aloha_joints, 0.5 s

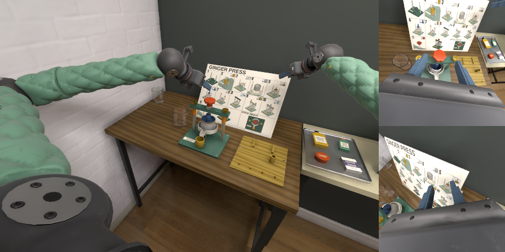R joints 84 4 -68 57 -103 51 -6, 1057 249 320, 47 65 -60, 81 -58 1, 39. L joints 59 88 -49 130 -122 59 49, 691 482 324, 80 -2 -60, -2 -100 1, 67. Torso joints 722. Base. Head 41 35. Camera 130 64 610, 62 53 -58, 65 -76 0
[1.034, 1.537, -0.859, 2.267, -2.124, 1.027, 0.850, 0.61, 1.463, 0.063, -1.186, 0.998, -1.805, 0.896, -0.099, 0.36, 0.722, 0.000, 0.000, 0.000, 0.711, 0.611]

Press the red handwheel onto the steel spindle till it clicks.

[1.048, 1.562, -0.839, 2.286, -2.082, 1.040, 0.840, 0.61, 1.463, 0.062, -1.186, 0.997, -1.805, 0.895, -0.099, 0.36, 0.722, 0.000, 0.000, 0.000, 0.711, 0.611]
